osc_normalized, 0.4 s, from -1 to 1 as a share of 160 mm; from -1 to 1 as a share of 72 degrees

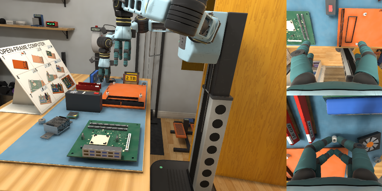R 543 -84 51, 0 0 -100, -2 -100 0, 8, tips 19 -11 130, 19 12 131, -19 5 128, -19 -6 128. L 395 250 243, 0 0 -100, 0 -100 0, 112, tips 19 66 131, 19 -66 131, -19 -66 131, -19 66 131. Base. Camera 294 1067 396, 1 -94 -35, -100 -3 6

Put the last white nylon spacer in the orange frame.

[-0.567, -0.003, 0.055, -0.001, 0.001, -0.221, 1.00, 0.000, 0.000, 0.000, 0.000, 0.000, 0.000, 0.000, 0.000, 0.000, 0.000, 0.000, 0.000, -0.002, 0.000, 0.001, 0.000, 0.000, 0.000, -1.00, 0.000, 0.000, 0.000, 0.000, 0.000, 0.000, 0.000, 0.000, 0.000, 0.000, 0.000, 0.000, 0.000, 0.000, 0.000]
